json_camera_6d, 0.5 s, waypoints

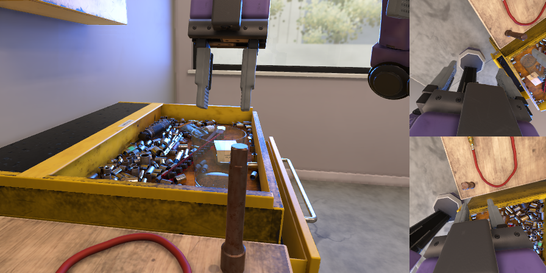R 25 -47 338, -7 100 3, -98 -8 18, 44. L 193 -98 176, -2 96 30, -55 -26 80, 94. Camera 307, 2 -96 -30
{"right": {"position": [0.025, -0.047, 0.338], "rotation": [-0.180, 0.018, -0.984, -0.981, -0.078, 0.178], "gripper": 0.044}, "left": {"position": [0.193, -0.098, 0.176], "rotation": [-0.835, 0.147, -0.530, -0.549, -0.257, 0.795], "gripper": 0.094}}

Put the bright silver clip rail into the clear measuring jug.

{"right": {"position": [-0.040, -0.071, 0.524], "rotation": [-0.169, 0.301, -0.939, -0.985, -0.076, 0.152], "gripper": 0.044}, "left": {"position": [0.192, -0.098, 0.177], "rotation": [-0.835, 0.147, -0.530, -0.550, -0.256, 0.795], "gripper": 0.094}}
